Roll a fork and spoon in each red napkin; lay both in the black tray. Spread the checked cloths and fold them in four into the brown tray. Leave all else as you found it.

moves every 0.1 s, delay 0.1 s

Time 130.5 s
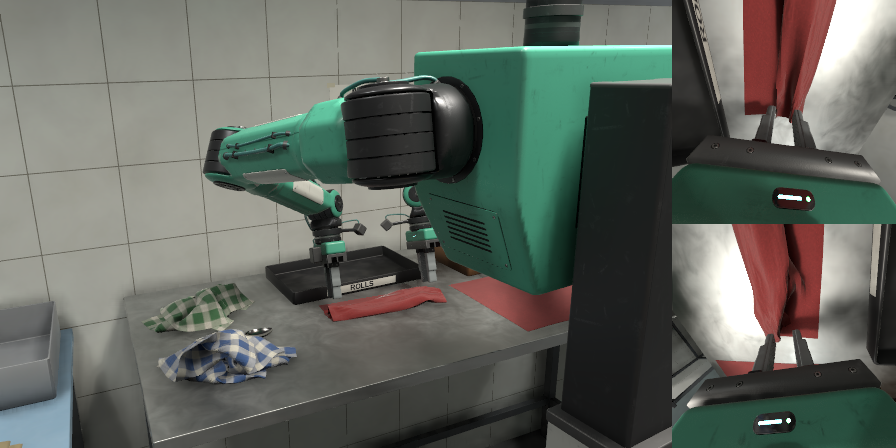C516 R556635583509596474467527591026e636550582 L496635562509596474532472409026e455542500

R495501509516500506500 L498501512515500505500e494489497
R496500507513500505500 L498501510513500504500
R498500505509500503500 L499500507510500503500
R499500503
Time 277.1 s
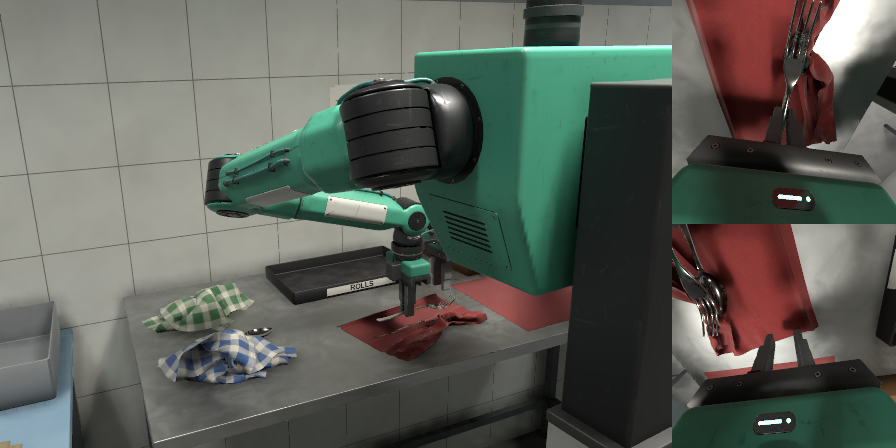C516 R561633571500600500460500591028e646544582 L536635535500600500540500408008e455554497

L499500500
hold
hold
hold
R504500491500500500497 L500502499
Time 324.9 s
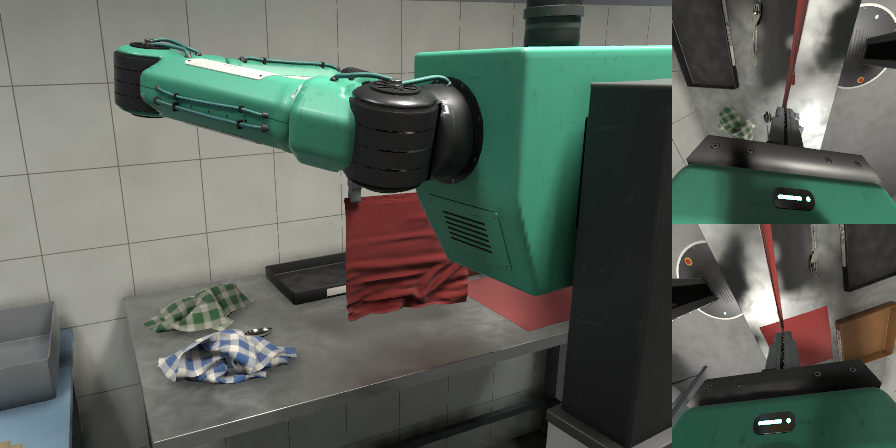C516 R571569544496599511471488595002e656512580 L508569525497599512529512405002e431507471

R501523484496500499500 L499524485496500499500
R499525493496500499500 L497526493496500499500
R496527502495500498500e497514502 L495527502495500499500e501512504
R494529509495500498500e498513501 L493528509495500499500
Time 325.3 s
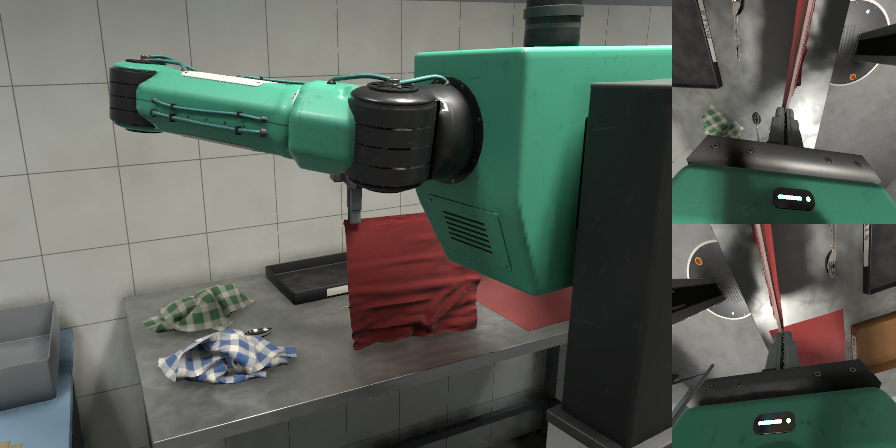C516 R571578539498600506470494595002e652517582 L508579520499600506529506405002e429512469

R494529512495500498500 L492528513495500499500
R494527515496500498500 L493527515496499499500
R494525517496500499500 L493526517496499499500
R494524518497500499500 L492524519496500499500
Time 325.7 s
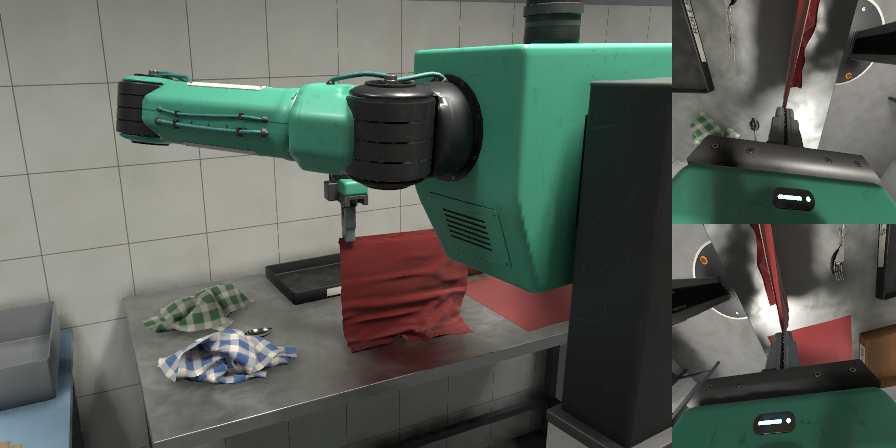C516 R568589545500600499470501596002e652523582 L505590526501600499530499405002e430518472

R493524519497500499500 L492523519
R493524520497500499500 L492523519497500500500
R493524519497500499500 L492524520497500500500
R493523520497500499500 L492524521497500499500
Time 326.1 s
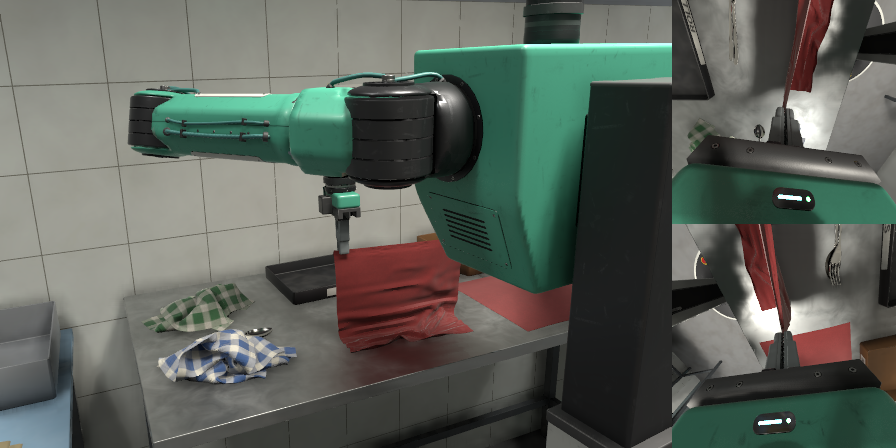C516 R565599554501600494471506595002e652528582 L502599534502600494530493405002e432524477

R493523520497500498500 L493523520497500499500
R493523519497500498500 L492523520497500499500
R493524519497500499500 L492523520497500500500
R493524520497500499500 L492524520497500500500
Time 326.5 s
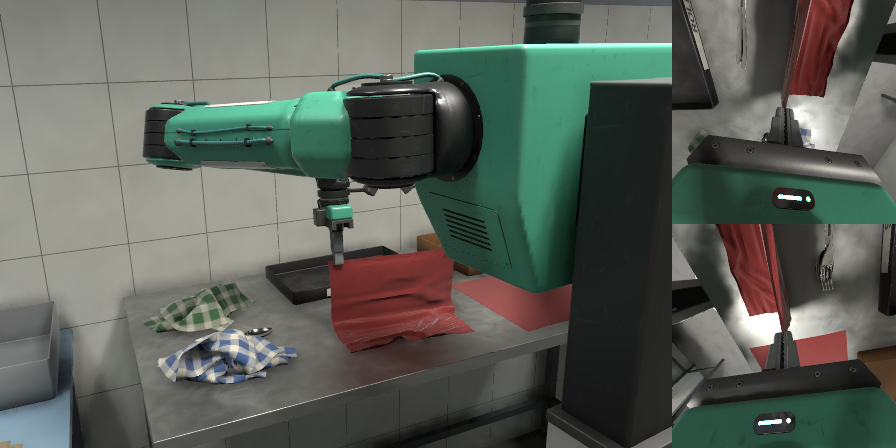C516 R562608562504599489471512595002e649533583 L498609543504599489529488405002e436530482

R494524520497500499500e490508501 L493524520497500499500e511511514
R493524520497500499500e490509501 L493523520497500499500
R492522521497500499500e488510501 L492522520497500499500
R493522520496500499500e486510501 L492522521496500499500
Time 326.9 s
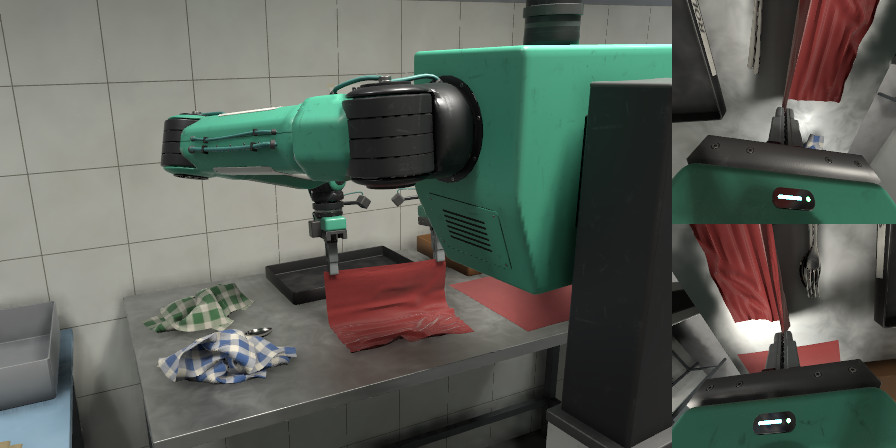C516 R559617571505599484471517594002e645537583 L496618552505599484529483406002e441534488

R493521521494500498500 L493521521494500499500
R493519522493500498500 L493519522493500498500
R493518522493500498500 L493518522493500498500
R493518521493500498500 L493518521493500498500
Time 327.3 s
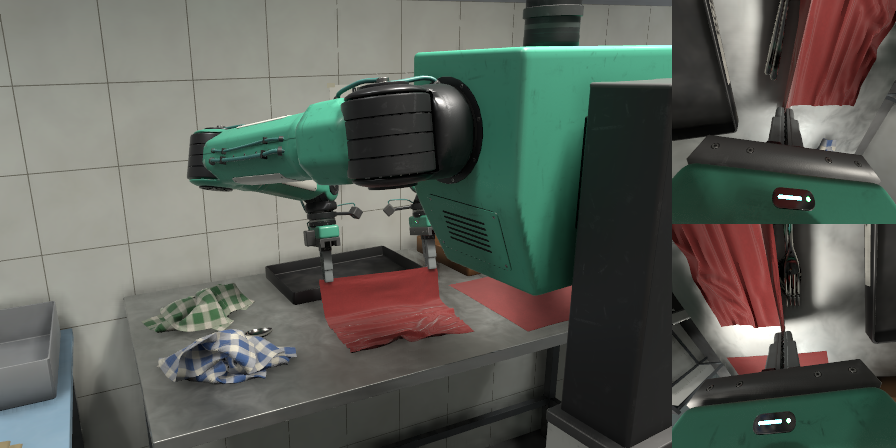C516 R556625580507597476471526592002e639541583 L493625561508597476529475408002e449541495

R493518521494500498500 L493518521494500499500
R493518520495500498500 L493517521495500499500
R495514516497500498500 L495514517497500499500
R496510511498500499500 L496510512498500500500
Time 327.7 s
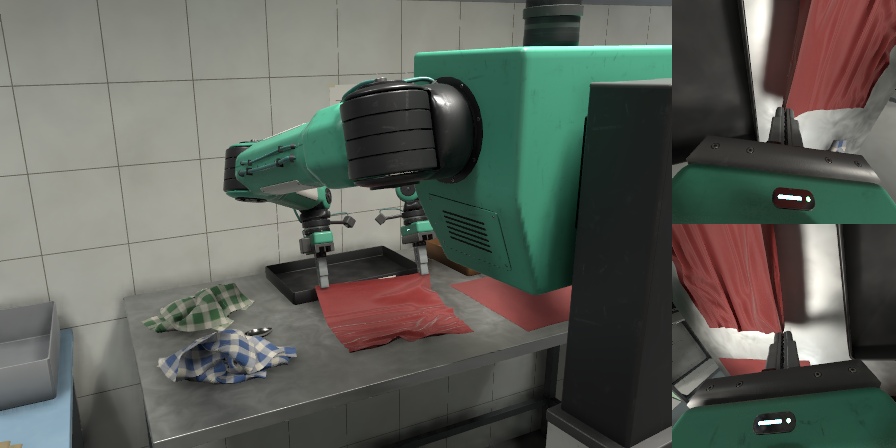C516 R553633590511593465472536589002e630547583 L490633571511593466528464411002e462549504

R498505506 L497506505
hold
L500500499500500500500
hold
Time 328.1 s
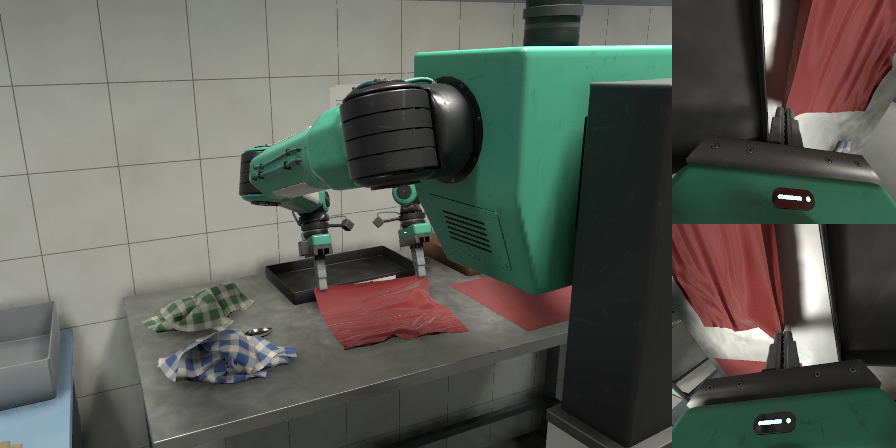C516 R552635593511593464472537589002e627549582 L489636574511593464528463411002e469551507

hold
hold
R500500499
hold
R500499499
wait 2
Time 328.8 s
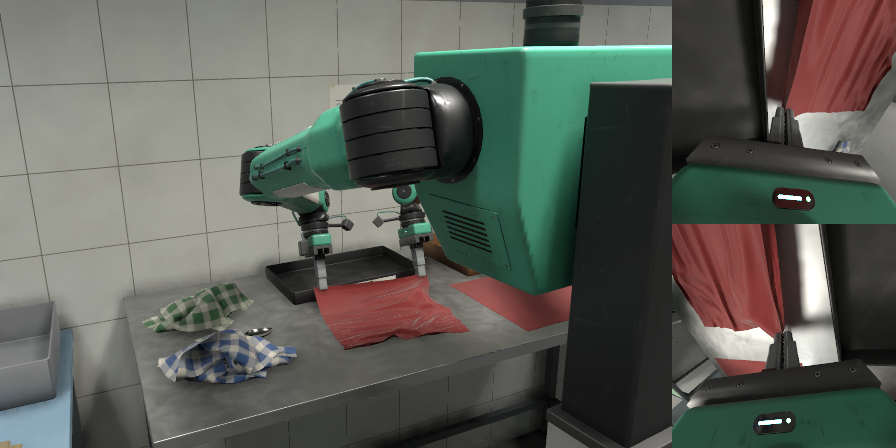C516 R552635593511593464473537589002e627549582 L489635574511593464528462412002e469551507

hold
R500500499500500500514 L500500499500500500512
L500499499
R500497499 L500497499
R500494499 L500495499
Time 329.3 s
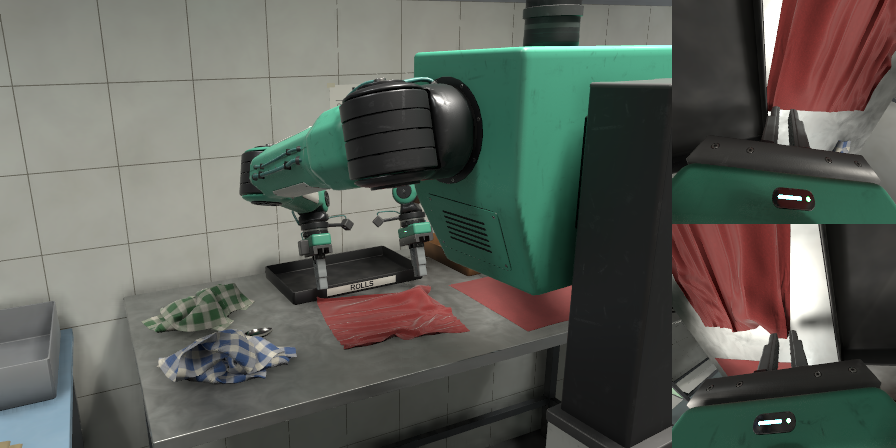C516 R552635593511593464473537589016e627549582 L489635574511593464528462412014e469551507

R500490501e499492502 L500490500
R500488502 L499487502
R499491502 L499491501
hold
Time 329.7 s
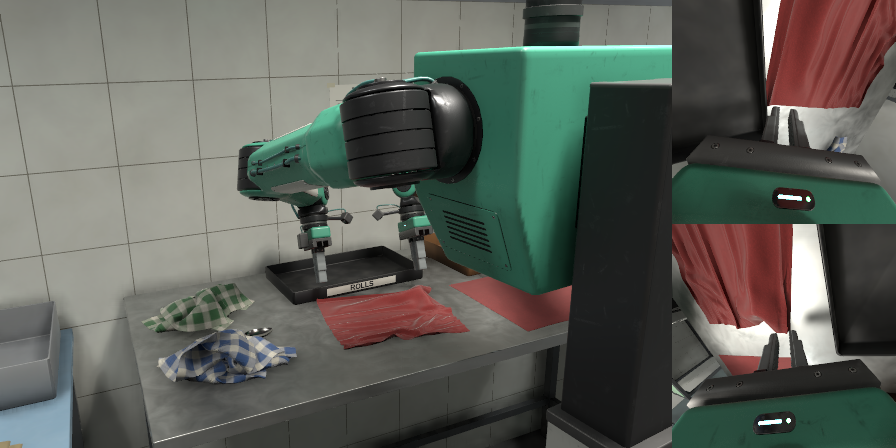C516 R552630594511593464473537589016e627546583 L488631575511593464528462412014e468549507

hold
R500500499
R500500498500500500540 L502501499501500500540
R496500494502500501540 L506500498503500500540e495495498
R492500489505501503536 L511500496506500500534
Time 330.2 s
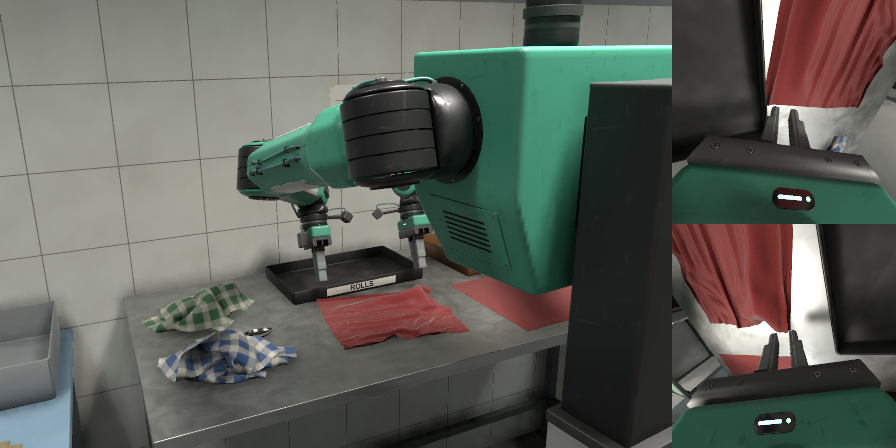C516 R552630594511593464473538589022e627546583 L489631575511593464528463411024e468549507

R487499483508501505500 L517499493509499501500
R482499478510501507500 L524498491512499500500
R480499476511501507500 L527498491513499500500
R482501477511501507500 L526501491513499500500
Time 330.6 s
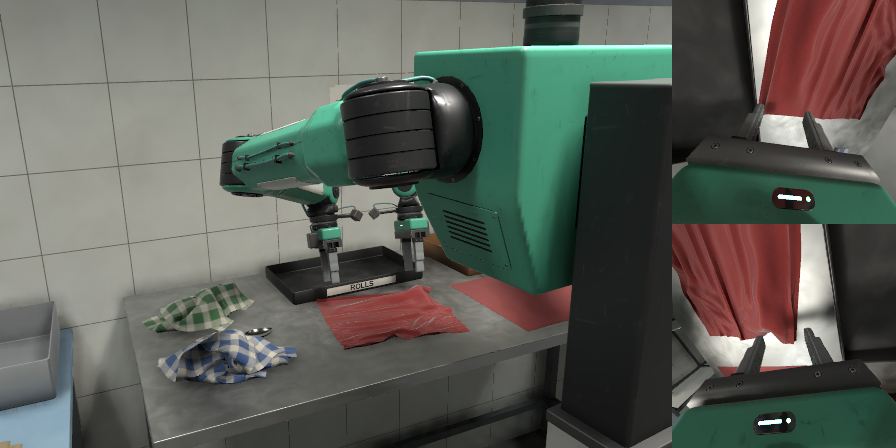C516 R546629588504597474472526592058e629545583 L496630573510597477529475408058e460546503

R483505478511500507500e498499500 L525505492513499500500
R484509478511500507500e495500500 L523508493513500500500
R486509482509500506500 L519509494510500500500
R491508488506500504500 L513508495507500500500e496500496
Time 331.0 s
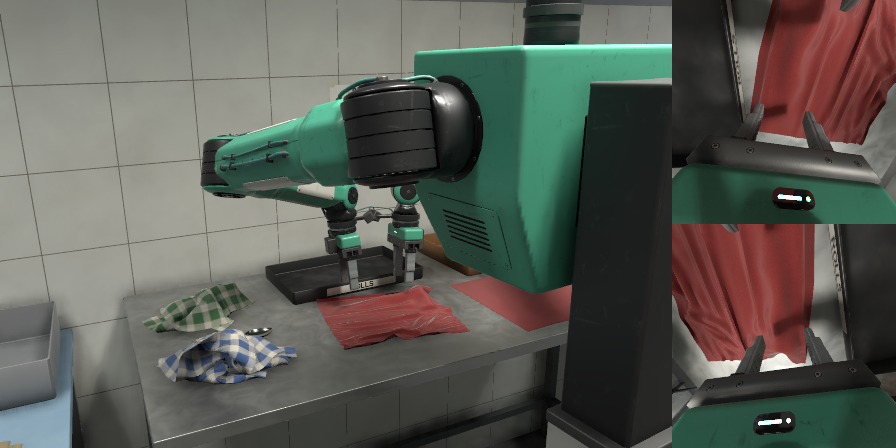C516 R539631579495599489470509595058e628545583 L505631570510599494530491405058e453545498

R496504494503500503500 L507505497504500500500
R499502497
hold
hold
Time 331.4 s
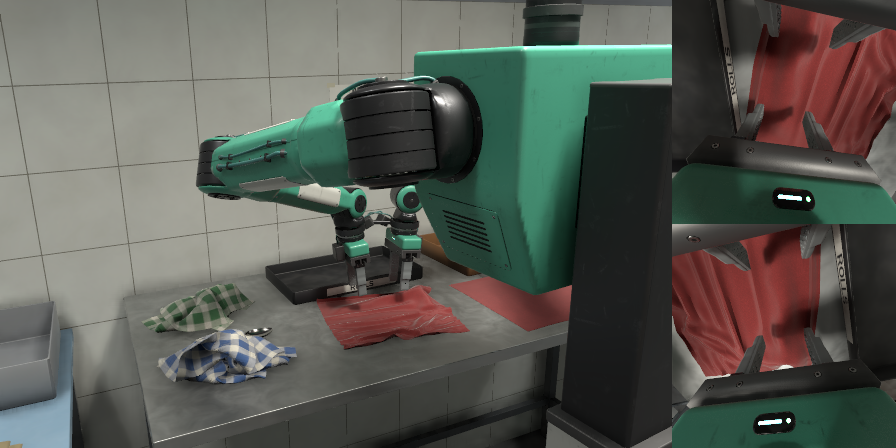C516 R535633575490599497470500595058e627546583 L510634568510599503530500404058e452545497

R500503499 L500504499
R501507499 L500507499
R501512499 L501512499
R500515500 L501515499
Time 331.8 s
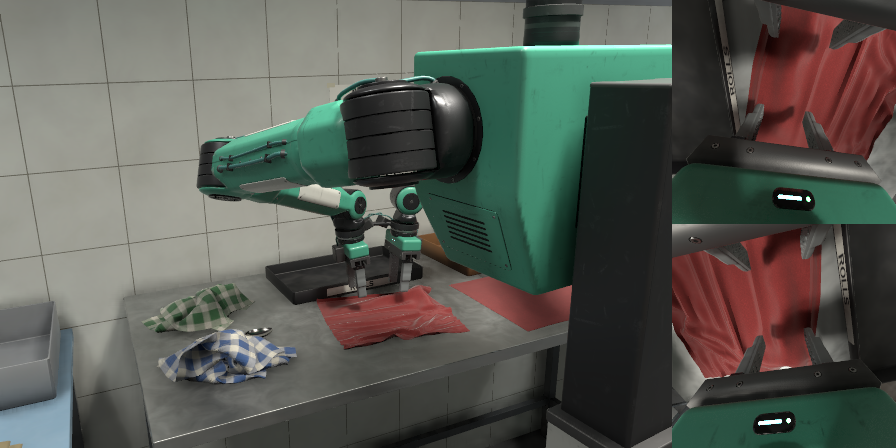C516 R535634575490599497470500595058e627547583 L510635568510599503530500404058e453546497

R500517499 L500517499
R500515499 L500515500
R501513499 L500513499
R501509499 L500509499
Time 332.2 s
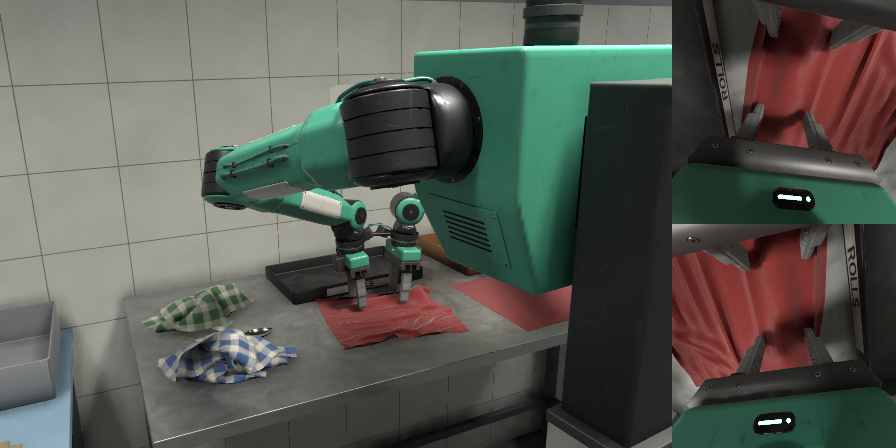C516 R535641575490599497470500596058e626551582 L510642568510599503529500404058e454551497

R500505499 L500505499
hold
hold
hold
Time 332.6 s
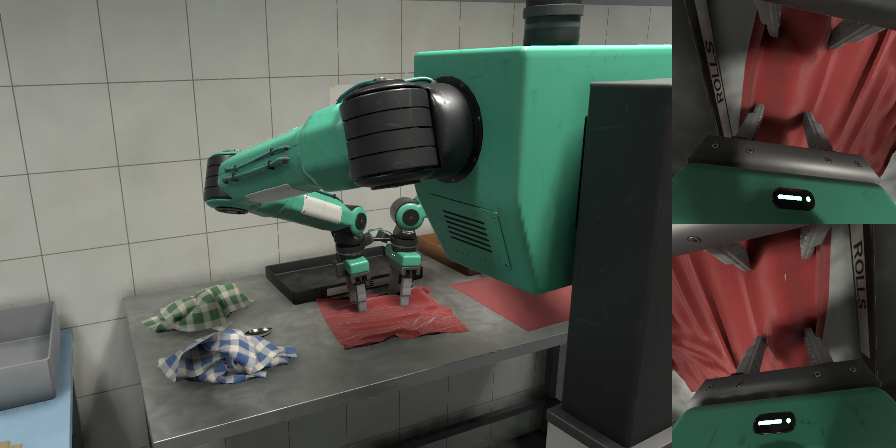C516 R535643575490599497470500595058e626552582 L510644568510599503529500404058e455552497

R500500499500500500497 L500500499500500500497
hold
R500500499500500500497
L501501499500500500497
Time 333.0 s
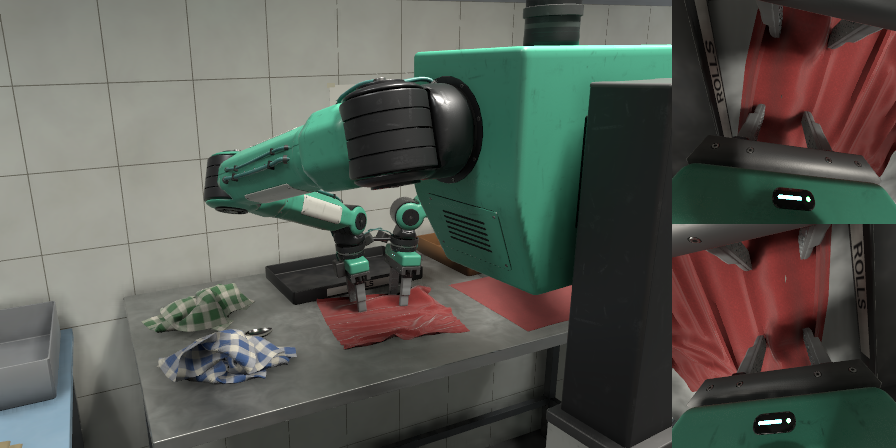C516 R535643575490599497470500595055e626552582 L510644568510599503529500404055e455552497

R501501499500500500497
L500500499500500500497
R500501499501500500497 L500500499
R500500499 L500500499500500500497
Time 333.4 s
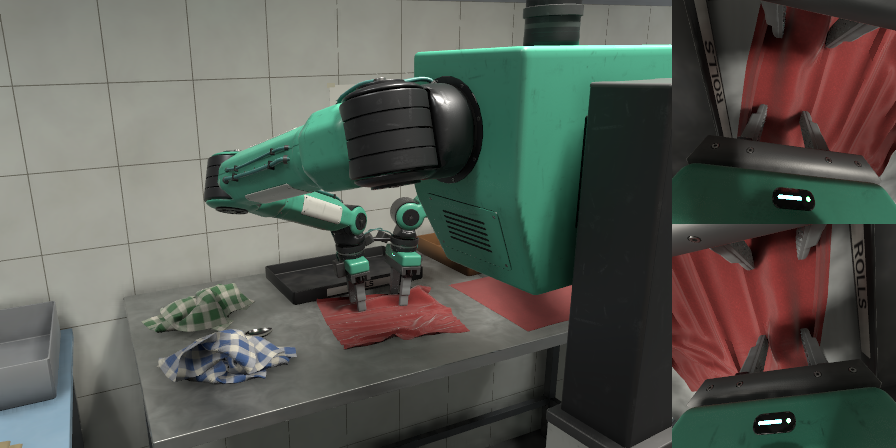C516 R535643575490599497470500595046e626552582 L510644568510599503529500404049e455552497

R500500499500500500497
L500501499501500500497
R500501499500500500497
L500501499500500500497
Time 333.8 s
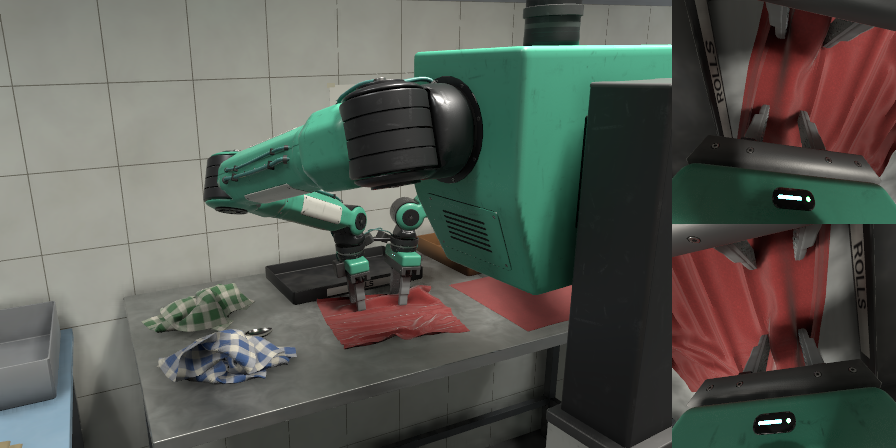C516 R535643575490599497470500595040e626552582 L510644568510599503529500404043e455552497

R501500499500500500497
L501500499500500500497
hold
L500500499500500500497
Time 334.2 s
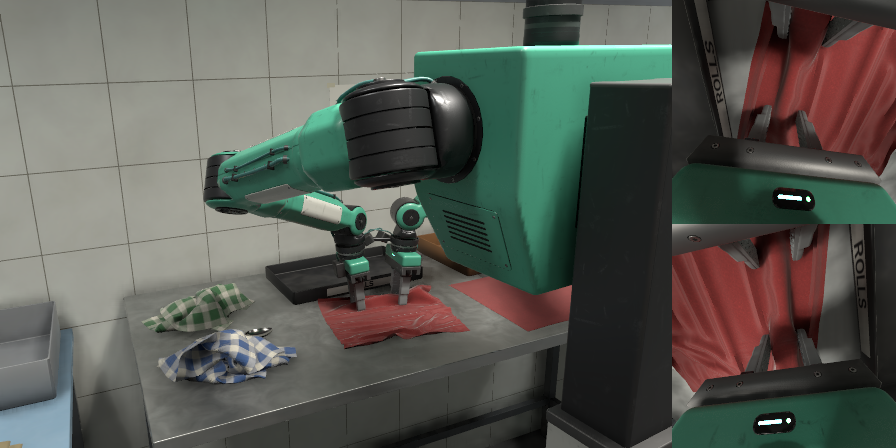C516 R536643575490599497470500595040e626552582 L510644568510599503529500404037e455552497

hold
L500500499500500500497
hold
L501501499500500500497
